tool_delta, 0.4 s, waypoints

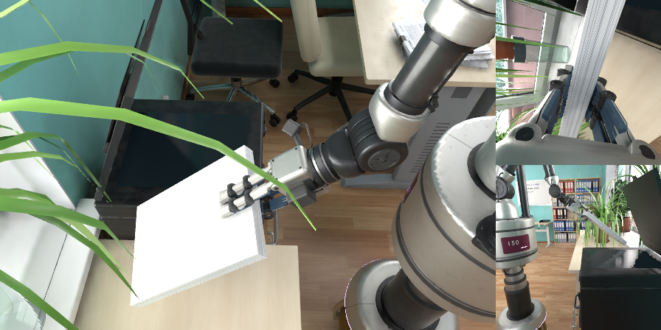R -20 583 352, -80 60 -7, 59 80 8, 25. Camera 1061, 0 80 60, 100 0 0

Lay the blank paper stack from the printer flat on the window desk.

R405581594500510511475
